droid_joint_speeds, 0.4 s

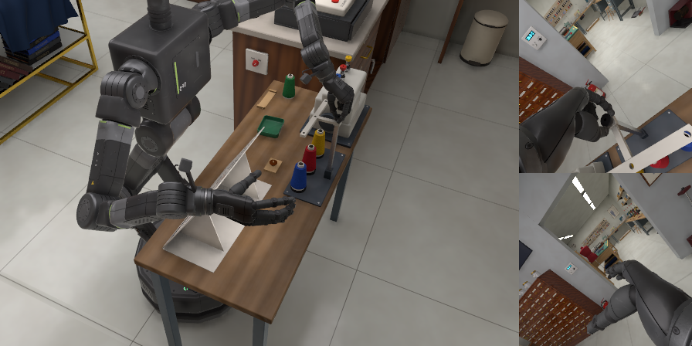R joints 12 48 19 109 -94 45 -121, 502 -353 486, 46 88 -7, 89 -46 6, 96, tips 15 -12 123, 21 106 124, 4 106 125, -13 107 122, -28 104 102. L joints 106 52 -115 113 -124 56 -111, 502 206 291, 4 1 -100, -99 10 -4, 3, tips 2 -33 124, 28 -58 125, 7 -45 69, -10 -42 62, -22 -41 56. Torso joints 386. Base. Camera 748 -1006 1240, -28 64 -71, 91 42 3

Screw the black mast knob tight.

[0.00, 0.00, 0.00, 0.00, 0.00, 0.00, 0.00, 0.00, 0.000, 0.000, 0.000, 0.000, 0.000, 0.000, 0.000, 0.000, 0.000, 0.000, 0.000, 0.000, 0.000, 0.000, 0.000, 0.00, 0.00, 0.00, 0.00, 0.00, 0.00, 0.00, 0.87, -0.009, 0.043, 0.004, 0.007, -0.043, 0.009, 0.000, 0.000, 0.000, 0.000, 0.000, 0.000, 0.000, 0.000, 0.000, 0.000, 0.000, 0.000, 0.000]
